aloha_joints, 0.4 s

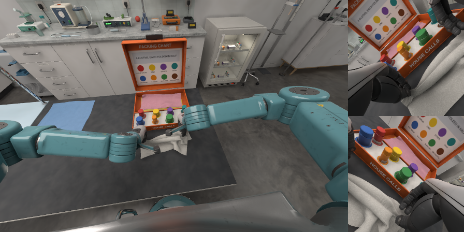R joints 80 33 -96 123 39 -87 94, 425 -89 46, -13 0 -99, 99 0 -13, 13, tips 15 33 124, 21 61 125, 4 61 125. L joints 78 33 -103 129 25 -90 102, 405 92 29, 0 0 -100, -100 0 0, 0, tips 16 -57 120, 21 -69 125, 4 -67 123. Torso joints 275. Base. Head -8 52. Camera 155 -10 522, 61 -9 -79, -14 -99 0
[1.363, 0.576, -1.798, 2.252, 0.431, -1.577, 1.782, 0.00, 0.016, -0.057, 0.120, 0.021, -0.069, 0.125, 0.004, -0.067, 0.123, 1.400, 0.576, -1.669, 2.149, 0.676, -1.521, 1.636, 0.13, 0.015, 0.033, 0.124, 0.021, 0.061, 0.125, 0.004, 0.061, 0.125, 0.275, 0.000, 0.000, 0.000, -0.139, 0.907]

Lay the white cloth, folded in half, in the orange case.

[1.363, 0.576, -1.798, 2.252, 0.431, -1.577, 1.782, 0.00, 0.019, -0.076, 0.110, 0.020, -0.051, 0.120, 0.004, -0.065, 0.123, 1.405, 0.557, -1.643, 2.105, 0.762, -1.512, 1.599, 0.14, 0.015, 0.033, 0.124, 0.021, 0.062, 0.125, 0.004, 0.061, 0.125, 0.275, 0.000, 0.000, 0.000, -0.139, 0.907]
